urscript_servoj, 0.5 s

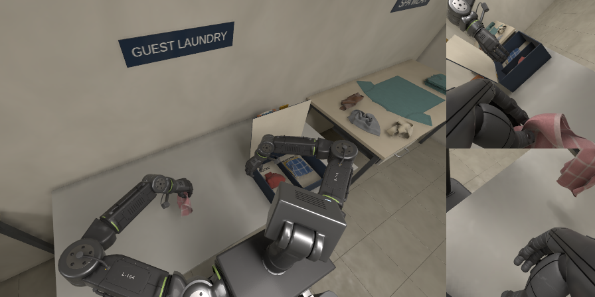R joints 111 62 -120 111 108 -64 -49, 439 -255 238, 0 -34 -94, 0 94 -34, 34, tips 13 16 105, 18 62 106, 4 62 105, -10 63 102, -23 65 92. L joints 105 53 -111 111 125 -48 -48, 449 114 283, 0 -6 -100, -1 100 -6, 0, tips 12 -30 104, 18 -44 106, 4 -41 106, -10 -39 103, -23 -39 92. Torso joints 803. Base. Camera 29 197 1116, 55 -32 -77, -46 -89 5
servoj([1.9287, 1.0836, -2.0973, 1.9333, 1.8863, -1.1161, -0.8603]) # right
rq_move(148) # right
set_thumb([0.013, 0.016, 0.105]) # right
set_index([0.018, 0.062, 0.106]) # right
set_middle([0.004, 0.062, 0.105]) # right
set_ring([-0.010, 0.063, 0.102]) # right
set_little([-0.023, 0.065, 0.092]) # right
servoj([1.8393, 0.9248, -1.9334, 1.9335, 2.1797, -0.8337, -0.8367]) # left
rq_move(255) # left
set_thumb([0.012, -0.030, 0.104]) # left
set_index([0.018, -0.044, 0.106]) # left
set_middle([0.004, -0.041, 0.106]) # left
set_ring([-0.010, -0.039, 0.103]) # left
set_little([-0.023, -0.039, 0.092]) # left
set_torso([0.803])
set_base([0.000, 0.000, 0.0000])

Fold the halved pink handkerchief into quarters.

set_thumb([0.012, 0.015, 0.105]) # right
set_index([0.019, 0.063, 0.105]) # right
set_little([-0.023, 0.064, 0.092]) # right
set_thumb([0.014, -0.042, 0.100]) # left
set_index([0.017, -0.037, 0.103]) # left
set_middle([0.004, -0.038, 0.104]) # left
set_ring([-0.010, -0.039, 0.102]) # left
set_base([0.000, 0.000, -0.0002])
